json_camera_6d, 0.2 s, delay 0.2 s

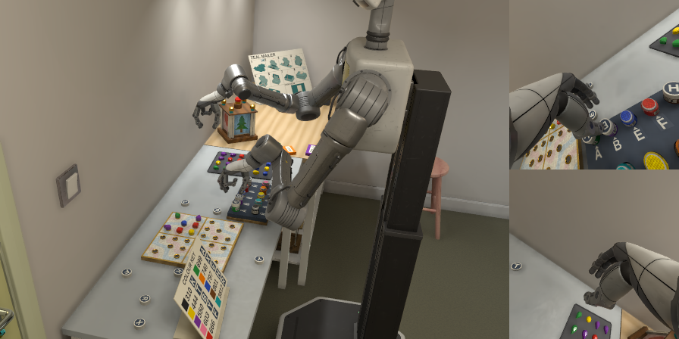R -189 -179 1886, -5 88 47, -98 -13 14, 39, tips 14 23 134, 25 78 135, 7 78 136, -11 44 71. L -78 74 1774, -11 87 48, 98 18 -11, 39, tips 14 -23 134, 26 -78 136, 7 -79 135, -11 -44 71. Base. Camera 990, 4 -88 -47
{"right": {"position": [-0.189, -0.179, 1.886], "rotation": [-0.186, 0.455, -0.871, -0.982, -0.127, 0.143], "gripper": 0.039, "thumb": [0.014, 0.023, 0.134], "index": [0.025, 0.078, 0.135], "middle": [0.007, 0.078, 0.136], "ring": [-0.011, 0.044, 0.071]}, "left": {"position": [-0.078, 0.074, 1.774], "rotation": [0.185, -0.457, 0.870, 0.977, 0.180, -0.113], "gripper": 0.039, "thumb": [0.014, -0.023, 0.134], "index": [0.026, -0.078, 0.136], "middle": [0.007, -0.079, 0.135], "ring": [-0.011, -0.044, 0.071]}, "base": [0.000, 0.000, 0.000]}

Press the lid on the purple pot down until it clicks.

{"right": {"position": [-0.189, -0.179, 1.886], "rotation": [-0.186, 0.457, -0.870, -0.982, -0.127, 0.143], "gripper": 0.039, "thumb": [0.014, 0.023, 0.134], "index": [0.025, 0.078, 0.135], "middle": [0.007, 0.079, 0.136], "ring": [-0.011, 0.044, 0.071]}, "left": {"position": [-0.086, 0.089, 1.782], "rotation": [0.185, -0.460, 0.868, 0.974, 0.202, -0.101], "gripper": 0.039, "thumb": [0.014, -0.023, 0.134], "index": [0.026, -0.078, 0.136], "middle": [0.007, -0.079, 0.135], "ring": [-0.011, -0.044, 0.071]}, "base": [0.000, 0.000, 0.000]}
